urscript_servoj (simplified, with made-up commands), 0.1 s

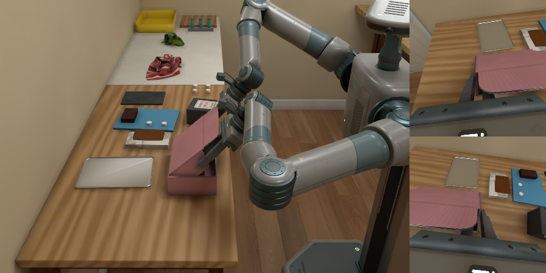R joints 119 29 -123 128 -124 67 111, 623 -124 949, 64 1 -77, -2 -100 -3, 16. L joints 86 31 -83 127 -130 98 93, 622 99 950, 64 0 -77, 3 -100 2, 16. Torso joints 620. Base. Camera 599 1232 1708, 1 -86 -51, -100 -1 -1
right: servoj([2.0788, 0.5040, -2.1496, 2.2427, -2.1583, 1.1774, 1.9445])
right: rq_move(222)
left: servoj([1.5095, 0.5483, -1.4515, 2.2215, -2.2658, 1.7123, 1.6165])
left: rq_move(222)
set_torso([0.620])
set_base([0.000, 0.000, 0.0000])

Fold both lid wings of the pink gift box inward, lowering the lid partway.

right: servoj([2.0770, 0.5042, -2.1499, 2.2447, -2.1648, 1.1799, 1.9501])
right: rq_move(220)
left: servoj([1.5083, 0.5480, -1.4541, 2.2243, -2.2725, 1.7136, 1.6196])
set_base([0.000, 0.000, -0.0002])
